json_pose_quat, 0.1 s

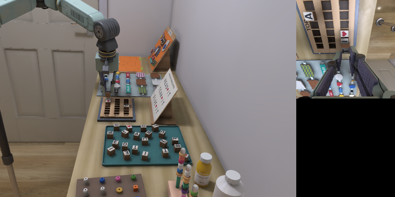R 536 300 67, -6 16 -98, -94 -35 0, 18. Base. Camera 942 -554 493, -24 86 -44, 95 30 6
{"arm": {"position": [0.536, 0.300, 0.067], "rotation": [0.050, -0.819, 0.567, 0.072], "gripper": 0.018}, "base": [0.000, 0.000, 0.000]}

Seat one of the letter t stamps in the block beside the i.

{"arm": {"position": [0.536, 0.305, 0.066], "rotation": [0.049, -0.826, 0.556, 0.076], "gripper": 0.010}}
